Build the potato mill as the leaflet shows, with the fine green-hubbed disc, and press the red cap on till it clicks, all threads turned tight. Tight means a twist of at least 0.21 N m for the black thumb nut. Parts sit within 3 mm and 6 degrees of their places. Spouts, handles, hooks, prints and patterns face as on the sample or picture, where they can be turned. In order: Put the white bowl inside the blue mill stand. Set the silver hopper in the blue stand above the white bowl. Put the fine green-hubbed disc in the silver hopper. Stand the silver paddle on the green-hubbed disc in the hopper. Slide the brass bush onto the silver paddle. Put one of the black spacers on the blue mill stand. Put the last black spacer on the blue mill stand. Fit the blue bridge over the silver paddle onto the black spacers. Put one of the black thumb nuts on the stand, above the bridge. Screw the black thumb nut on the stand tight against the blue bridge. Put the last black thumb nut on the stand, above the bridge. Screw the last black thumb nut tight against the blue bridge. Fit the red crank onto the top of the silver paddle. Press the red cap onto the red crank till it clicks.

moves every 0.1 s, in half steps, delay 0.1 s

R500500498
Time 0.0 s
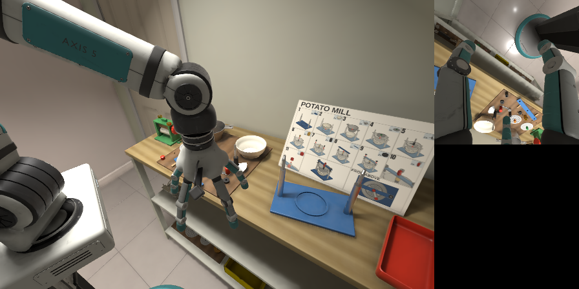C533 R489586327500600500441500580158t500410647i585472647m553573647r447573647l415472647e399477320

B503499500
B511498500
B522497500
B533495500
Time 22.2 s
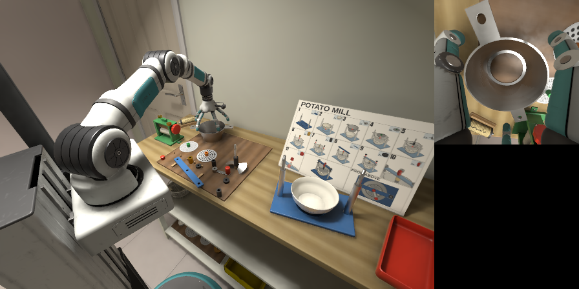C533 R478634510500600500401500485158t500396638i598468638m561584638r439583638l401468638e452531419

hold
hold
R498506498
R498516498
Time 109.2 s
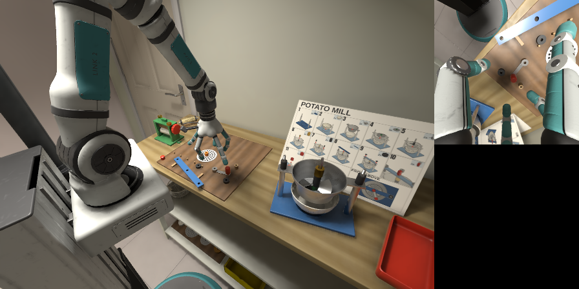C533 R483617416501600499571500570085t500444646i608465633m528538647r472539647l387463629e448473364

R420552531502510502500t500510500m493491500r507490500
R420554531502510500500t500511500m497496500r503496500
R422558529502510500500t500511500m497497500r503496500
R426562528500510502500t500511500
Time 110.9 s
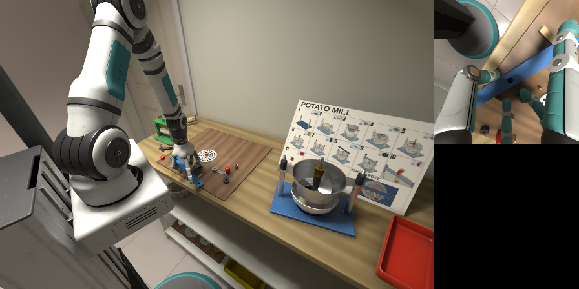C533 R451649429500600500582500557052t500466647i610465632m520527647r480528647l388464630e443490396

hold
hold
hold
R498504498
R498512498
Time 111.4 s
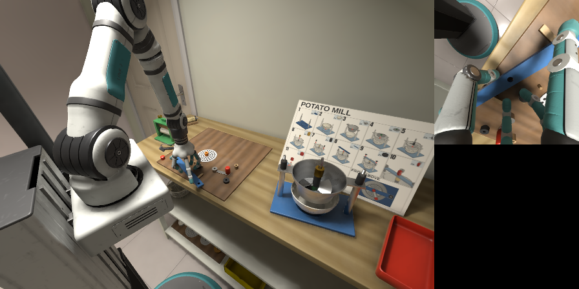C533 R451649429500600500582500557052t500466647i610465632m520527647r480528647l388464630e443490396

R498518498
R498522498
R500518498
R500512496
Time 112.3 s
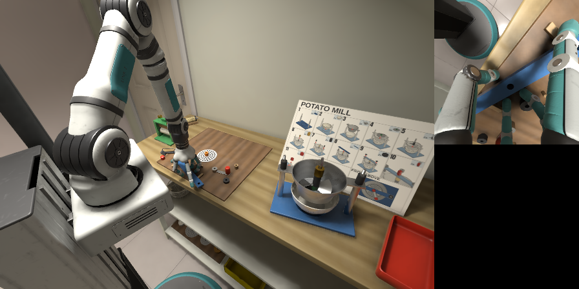C533 R451655429500600500582500557051t500467647i610465632m520527647r481527647l388464630e444495400

Rt500510500m494491500r506491500
Rt500511500m493490500r507491500
Rt500502499m498498499r502498499
Rt500506496i502499498m497496496r503495496l501500501
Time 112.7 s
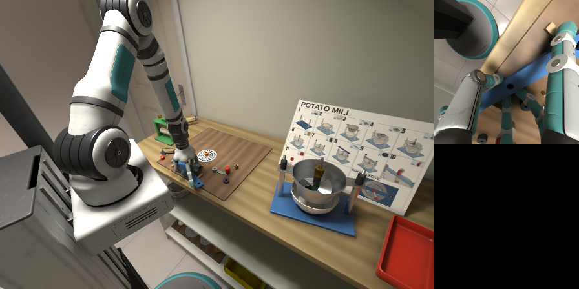C533 R451655429500600500582500557032t500476648i609465633m514519648r487520648l388464630e444495400

Rt500512492i499500500m495492493r505491493l504501504
Rt500516491i496501503m494489493r506489493l507502506
Ri495502504m495490495r505490495l507502506
Rt500514493i497501503l506502505
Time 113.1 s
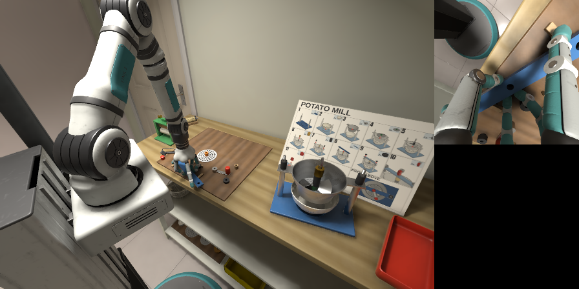C533 R451655429500600500582500557029t500477645i603466637m512519645r488519645l392465634e444495400

Ri499501501m496490496r504489495l506502505
hold
R498496496i499500501
R498488496
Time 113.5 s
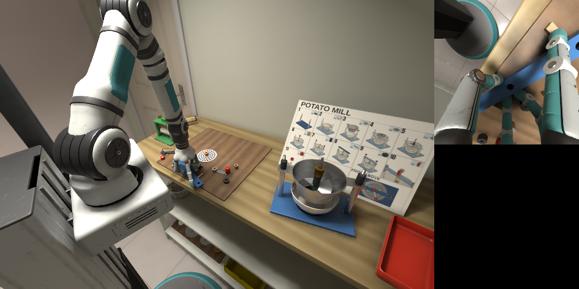C533 R451655429500600500582500557029t500477645i601467639m512519645r488518645l399467639e444495400

R500474496
R502452496m497489495r503489495l501500501
R507430495500498500500
R519414488500496500500
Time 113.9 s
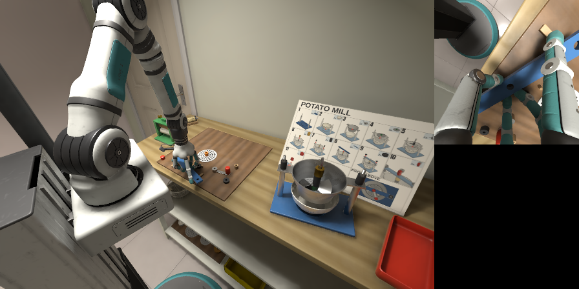C533 R451648429500600500582500558029t500477645i599468641m512518645r488518645l399467640e443491396

R536408482500492500500
R553412474500490500500
R564420469500492500500
R572430466500492500500
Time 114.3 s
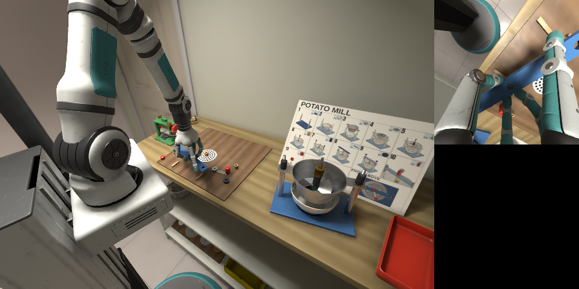C533 R460628425500600501578500562029t500477646i598468641m512518645r488518645l402468641e443479379

R577436465498490498500t500515492m498489495r502489495l499500499
R581442463498490498500
R585446464500492500500
R587450462500492500500
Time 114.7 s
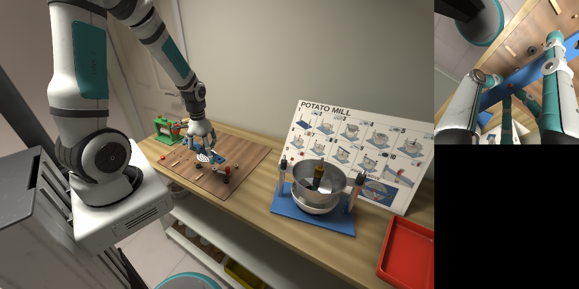C533 R478615418500600500573500568029t500477646i598468641m513518645r488518645l404469643e444473364

R587454460498490498500
R589456460498490498500
R591460460500492500500m499488495r501488495
R591462460500492500500
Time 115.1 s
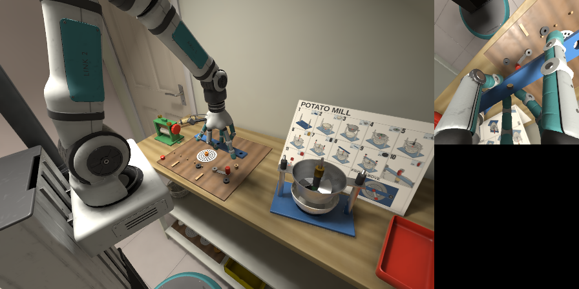C533 R497605409500600500569500573029t500477646i598468641m513518645r488518645l405469643e446471357

R591464458498490498500
R594468457498490498500
R594470457500492498500
R593472459500492498500
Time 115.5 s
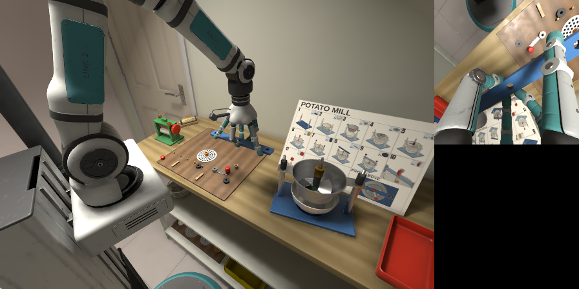C533 R518598401499600500563500577029t500476646i598468641m513518645r487518645l405469643e451472354

R593472459500490500500
R594476457498490500500
R594478455498490498500
R594480457500490498500
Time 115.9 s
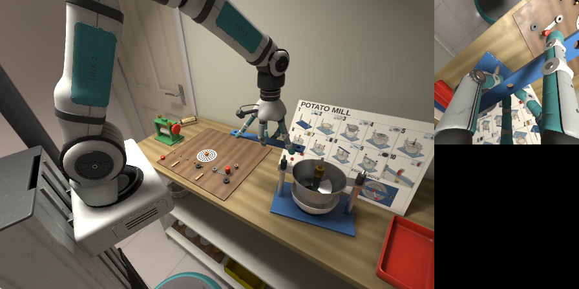C533 R539592392499600500557501582029t500476646i598468641m513518645r487518645l405469643e460475354

R594484457500490498500
R594490457500490498500m499488495r500488496
R594494457500490500500
R594500457500488500500
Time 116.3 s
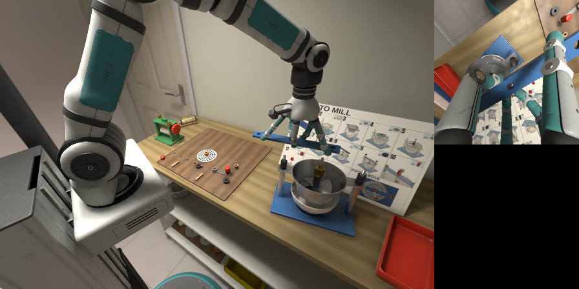C533 R560590382500600500551500586029t500476646i598468641m513518645r487518645l405469643e472480353

R589510460500488498500
R570524468500490498500
R547534477500490498500
R521532488
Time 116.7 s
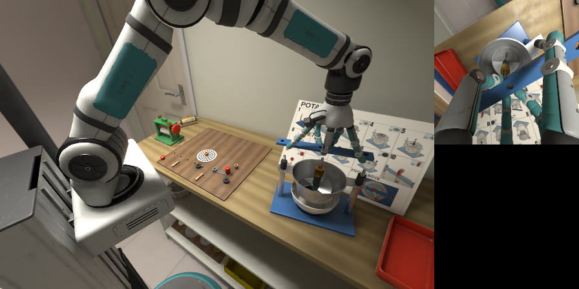C533 R578594375499600500543500590029t500476646i598468641m513518645r487518646l405469643e486490352

R504522496
R496510500m500488495
hold
hold
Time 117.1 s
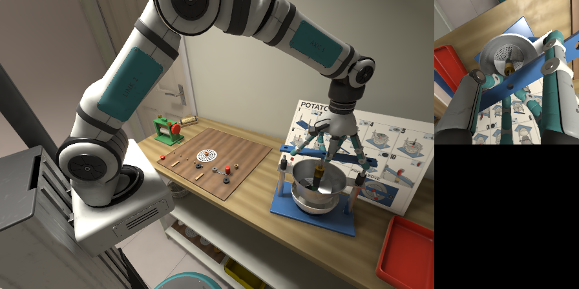C533 R580598374500600500541500591029t500476646i598468641m513518645r487518646l405469643e489493352

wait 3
R496498500
hold
hold
Rm501488496r499488496
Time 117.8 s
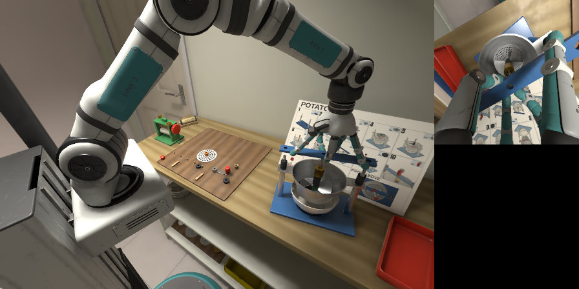C533 R580598374500600500541500591029t500476646i598468641m513518645r487518646l405469643e489493352

hold
hold
R498502500500498500500
R498508502
R498514500
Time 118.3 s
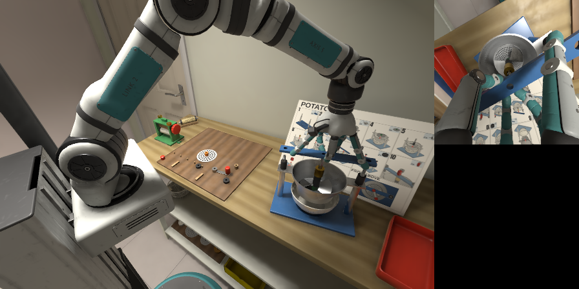C533 R580599374500600500541500591029t500476646i598468641m513518646r487518646l405469643e489493352

R496518500
R496516498
R498512498498500500500
R500514500492500503500
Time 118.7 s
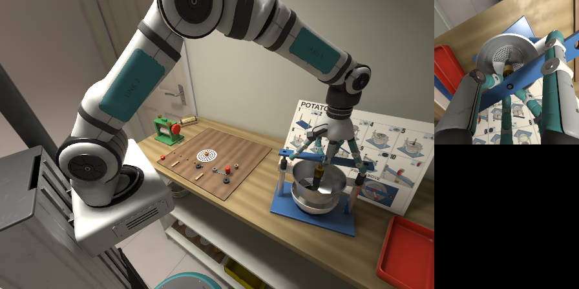C533 R579603374500600500541500591029t500476646i598468641m513518646r487518646l405469643e491494353

R500518502487498507500
R500518504485498506500
R500512504485500506500
R498508502489502505500
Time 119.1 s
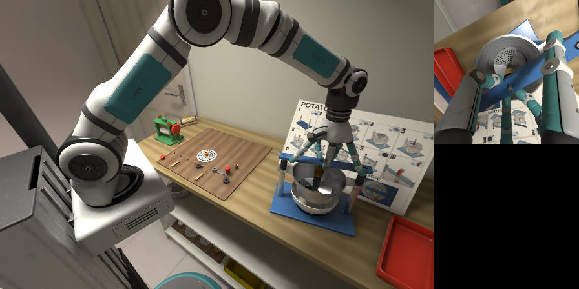C533 R580607375496600492540509591029t500476646i598468641m513518646r487518646l405469643e494499355

R498506500496500502500
R498504498
R496502496
R496500496506500497500
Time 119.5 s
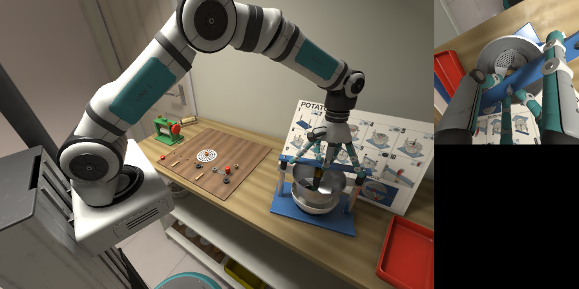C533 R580609375494599487540514591029t500476646i598468641m513517646r487517646l405469643e496501357

R496498496513500493500
R495498493515500492500
R497498494517500492500
R498498498513500495500t500517491m502488495
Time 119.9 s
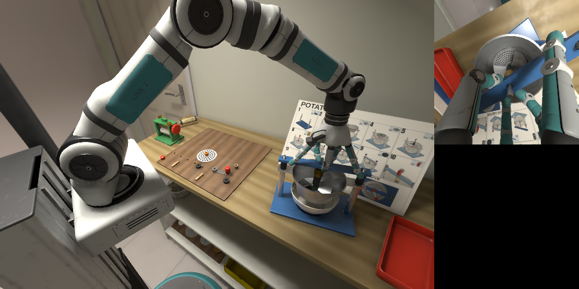C533 R580609375497600493540507591029t500476646i598468641m513517646r487517646l405469643e494498355

hold
hold
hold
R496500498
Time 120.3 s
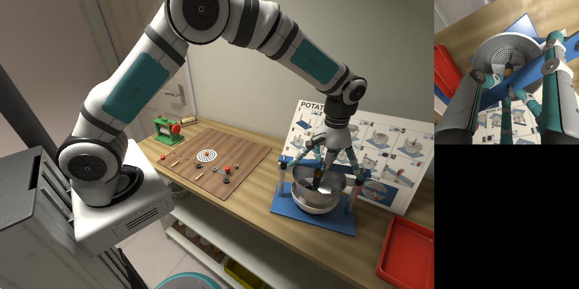C533 R580609374500600500540500592029t500476646i598468641m514517645r487517646l405469643e493497353

R496502498
R498504498
R498504498t500513494m501491497r499491497l496499498
R498502498t500504498i501500500m501497499r500497499l499500499
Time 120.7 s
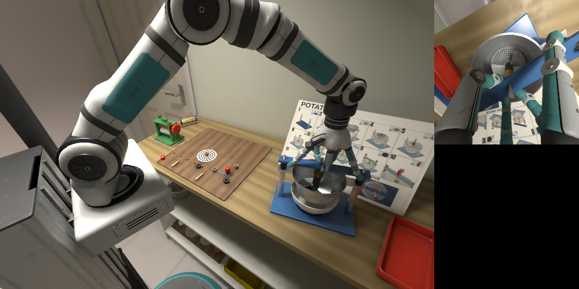C533 R580610374500600500540500592029t500476646i598468641m514517645r487517646l405469643e493497353

Rt500499500m501500500r500501500l501500500
Rm501501500r499501500l501500501
hold
Rt500499500i499500501m501501500r499500500
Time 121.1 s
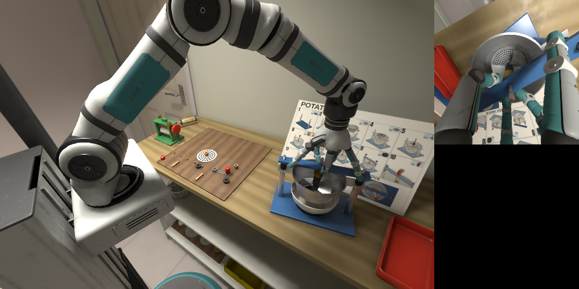C533 R580611374500600500540500592032t500474646i598468641m514519646r487519646l405469643e493497353

Rt500497500i502499499m503503500r497503500l498499499
Rt500493500i506498496m505506500r494507500l493498495
Ri509497493l492497494
Rt500497500m503504501r497505500l488496491
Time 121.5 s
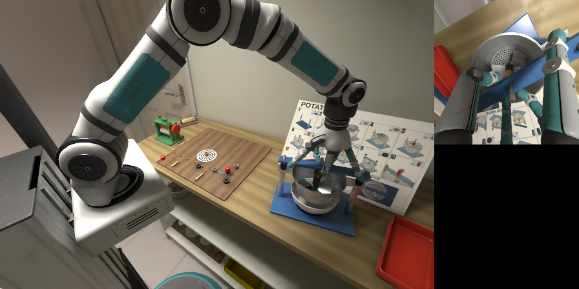C533 R580611374500600500540500592042t500469646i601467639m517523646r483523646l401468641e493497353

Rm501502501
Ri504499496l492498494
Ri504499496
Rl496499497
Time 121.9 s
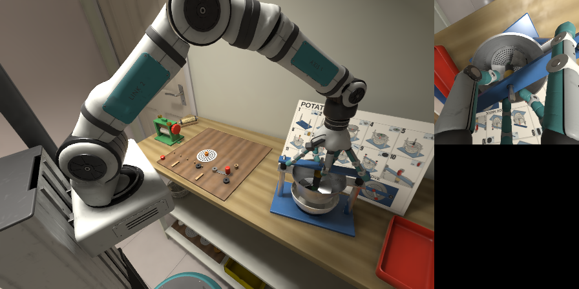C533 R580611374500600500540500592048t500468646i607465634m519526647r481526646l393465634e493497353

Rl496499496
R496496500l496499496
R496488500
R498476500
R498454498
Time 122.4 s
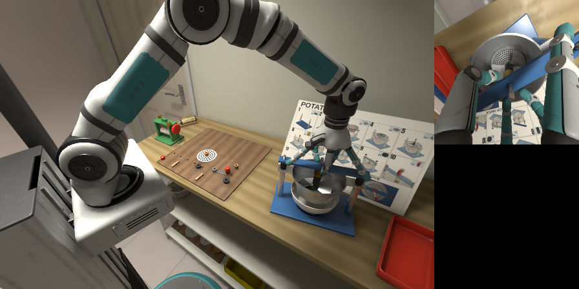C533 R579609374500600500540500592048t500468646i607465635m519526647r481526646l391465633e493497353

R494434499
R481430506
R464440514500498500500
R454462519500496500500
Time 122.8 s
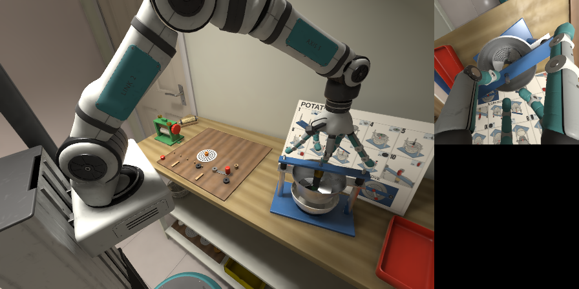C533 R577596375500600500540500592048t500468646i607465635m519526647r481526646l391465633e488492352

R454484519500496500500
R466496514
R479498508500498502500
R490500503
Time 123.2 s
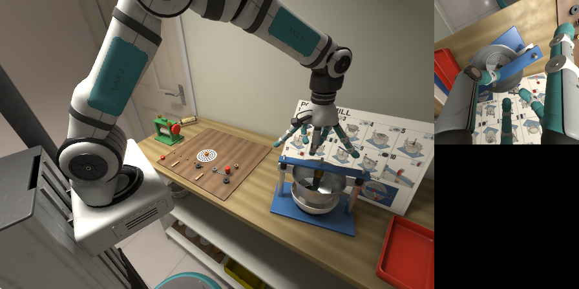C533 R569593379500600500538500593048t500468646i607465635m519526647r481526646l391465633e481486353

hold
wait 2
Rt500497501i503499497m502503501r498502501l498499497
Rt500483505i497501502m510514504r490513505l504501503
R498498498t500465505i488504508m522530505r478530505l513504509
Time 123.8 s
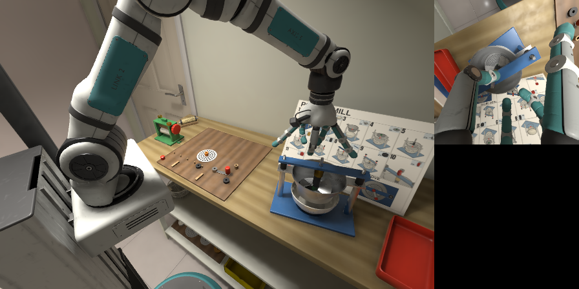C533 R568593379500600500537500593049t500467646i607465635m519526647r481526646l391465633e480485353

Rt500454501i482506510m529540500r471540500l519506511
Rt500460496i485505507m525535496r475535496l517505508
Rt500475495
Rt500487497
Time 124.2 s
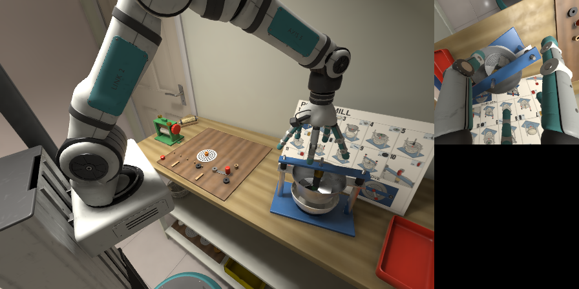C533 R568593379500600500537500593141t500422650i589471646m546563650r454563650l411471646e480486353

Rt500494498
hold
Rt500502499i499500500l501501500
R490498501500498498500t500506500i496501500m498497499r502497499l504502500
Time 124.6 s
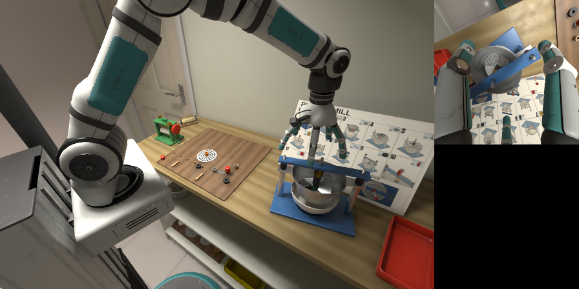C533 R568593379500600500537500593158t500409646i585472646m553573647r447573647l415472646e480485353

R477496507500496498500t500509500i493502500m496494499r504494499l507503500
R454492519500494500500t500510501i491503500m494492500r506492500l509503500
R426492530500494500500t500510500i490503500m494492500r506492500l510503500
R409494538500492500500t500508500i490503500m494492500r506492500l510503500
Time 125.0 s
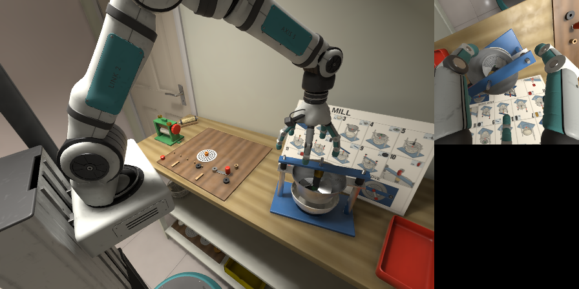C533 R563593381500600500535500594149t500418647i578474647m549567647r452567647l422475647e477483353

R403498541500492500500t500506500i490503500m493491500r506491500l511503500
R401504541500494502500t500505500i489504500m493491500r507491500l511503500
R401510541500494502500t500506500i489504500m493491500r507491500l511503500
R403514541502492500500t500507500i489504500m493491500r507491500l511504500
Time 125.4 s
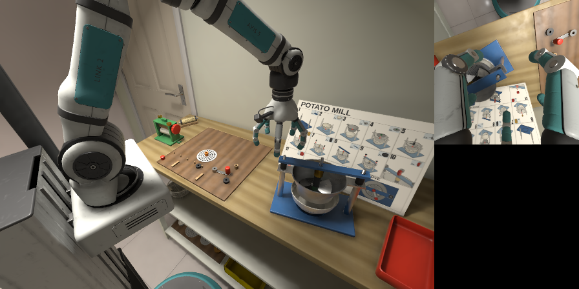C533 R542593391500600499530500595126t500427647i566478647m541557647r459557647l435479647e464476354

R405520539502492500500t500507500i489503500m493490500r507490500l511504500
R405528537500494502500t500508500i489503500m493490500r507490500l511504500
R407538537500494502500t500508500i489504500m493490500r507490500l511504500
R415548534502494502500t500509500i489504500m493490500r507490500l511504500
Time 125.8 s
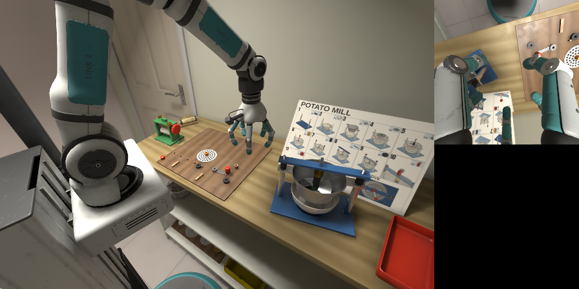C533 R521598400501600499525500597102t500436647i553482647m533545647r467546647l447483647e454473355

R420558531502494502500t500509500i489504500m493490500r507490500l511504500
R431572526502494500500t500509500i488504500m493490500r507490500l512503500
R443582524502494500500t500510500i488504500m493490500r507490500l512503500
R458592515t500511500i488504500m493490500r507490500l512503500
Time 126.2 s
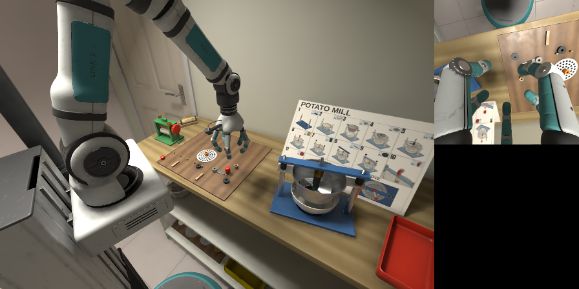C533 R503611408501600500520500598076t500447647i541487647m525534647r475534647l460487647e453474360

R471598509500496500500t500511500i495502500m497496500r503495500l505502500
R484592502t500511500i495502500m497496500r503495500l505502500
R494578499t500511500m498497500
R498558496t500506499i498500499m499499499r501499499l502501499
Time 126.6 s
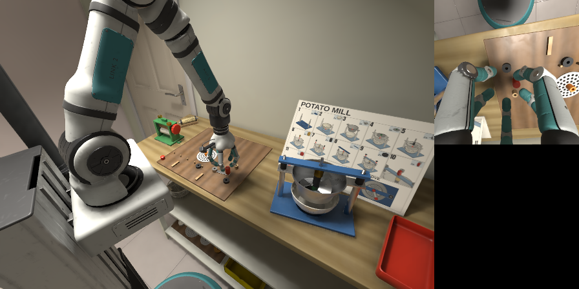C533 R496632411500600499517501598054t500460647i531490647m519526647r481526647l469490647e461481373

R498536496t500505498i491503497m494492497r506493497l508503497
R500516496t500502500i499500500m499499500r501500500l501500500
R500504498t500500501i499500500r501500500
Rt500506498i493502497m496495497r504494497l507502497
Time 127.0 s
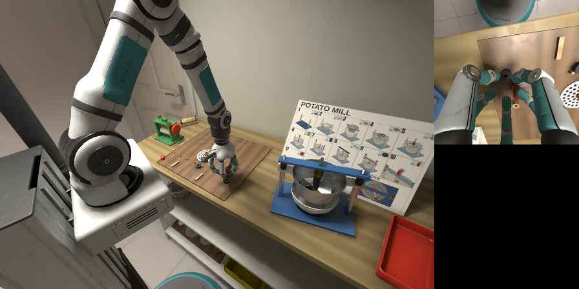C533 R496641411500600500517500599041t500468646i525492645m515521645r485521645l475492645e466487378

Rt500501500i502499500m501502500r499501500l498500500
Rt500501500i501500500m500499500r500499500l500501500
Rt500505499i495502498m497495498r503496498l505502498
R500498496t500511495i486505493m491488493r509488493l514504493
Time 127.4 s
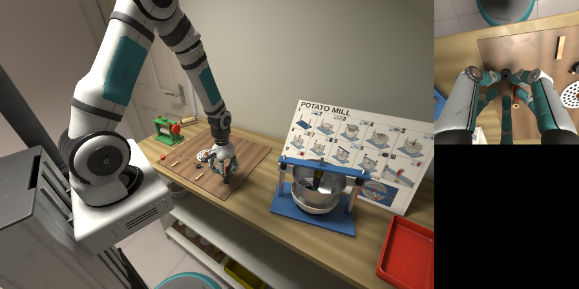C533 R496642411500600500517500599039t500470646i525492645m515521645r485521645l475492645e466487379

R501498494t500500501i503499502m502503502r497503502l496498502
Rm505507504
R500498496i511496505l489496505
hold
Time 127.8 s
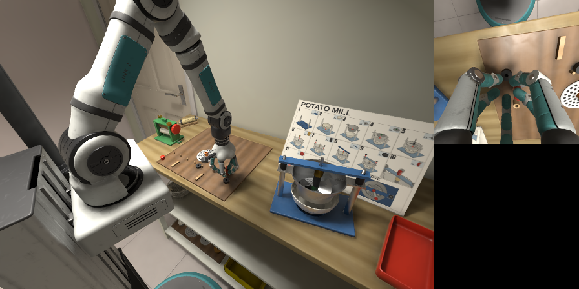C533 R497641411500600500517500599034t500473646i523493645m514519645r486519645l477492645e466487378

Rr499502500
R500502498m501501500
R500512498
R500522498
